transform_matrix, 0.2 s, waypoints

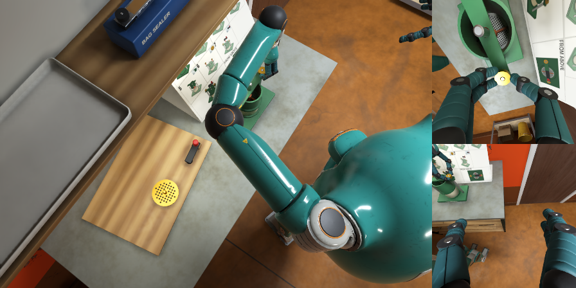R 319 -375 313, 66 25 -71, 35 -94 0, 126, tips 0 -75 146, 12 74 147, -12 74 147. L 516 6 159, -1 -1 -100, 100 -7 -1, 19, tips 0 18 145, 12 -18 146, -12 -18 146. Base. Camera 159 435 1048, 25 -17 -95, -58 -81 -1
right matrix: 0.664 0.345 0.664 0.319 0.240 -0.939 0.248 -0.375 0.708 -0.005 -0.706 0.313; gripper: 0.126; thumb: 0.000 -0.075 0.146; index: 0.012 0.074 0.147; middle: -0.012 0.074 0.147
left matrix: 0.067 0.998 -0.009 0.516 0.998 -0.067 -0.007 0.006 -0.007 -0.008 -1.000 0.159; gripper: 0.019; thumb: 0.000 0.018 0.145; index: 0.012 -0.018 0.146; middle: -0.012 -0.018 0.146
base: 0.000 0.000 0.000

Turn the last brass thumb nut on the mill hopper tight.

right matrix: 0.664 0.345 0.663 0.319 0.241 -0.939 0.247 -0.375 0.708 -0.005 -0.706 0.312
left matrix: 0.556 0.831 -0.005 0.517 0.831 -0.556 -0.008 0.005 -0.010 0.000 -1.000 0.158; gripper: 0.004; thumb: 0.000 0.010 0.142; index: 0.012 -0.010 0.144; middle: -0.012 -0.011 0.144
